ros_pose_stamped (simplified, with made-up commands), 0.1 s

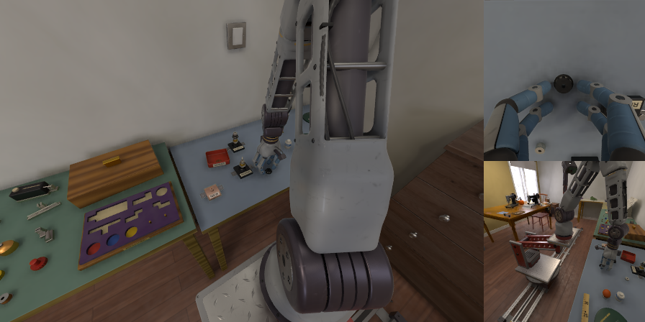R 679 -197 17, 0 0 -100, 0 100 0, 37, tips 18 -27 147, 18 26 147, -18 27 147, -18 -26 146. Base. Head -31 45. Camera 306 149 549, 61 -36 -71, -51 -86 0
pose: {position: {x: 0.6795, y: -0.1970, z: 0.0172}, orientation: {x: 0.002, y: 1.000, z: -0.001, w: 0.000}}
gripper: {position: 0.0370}
thumb: {thumb_x: 0.0185, thumb_y: -0.0268, thumb_z: 0.1466}
index: {index_x: 0.0184, index_y: 0.0263, index_z: 0.1465}
middle: {middle_x: -0.0184, middle_y: 0.0266, middle_z: 0.1465}
ring: {ring_x: -0.0184, ring_y: -0.0262, ring_z: 0.1464}
base: {forward: 0.0000, left: 0.0000, turn_left: 0.000}
head: {pan: -0.534, tilt: 0.786}

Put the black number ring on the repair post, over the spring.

pose: {position: {x: 0.6789, y: -0.1979, z: 0.0163}, orientation: {x: 0.002, y: 1.000, z: -0.001, w: 0.000}}
gripper: {position: 0.0295}
thumb: {thumb_x: 0.0185, thumb_y: -0.0217, thumb_z: 0.1466}
index: {index_x: 0.0184, index_y: 0.0213, index_z: 0.1465}
middle: {middle_x: -0.0184, middle_y: 0.0216, middle_z: 0.1465}
ring: {ring_x: -0.0184, ring_y: -0.0212, ring_z: 0.1464}
base: {forward: 0.0001, left: 0.0001, turn_left: 0.000}
head: {pan: -0.535, tilt: 0.784}
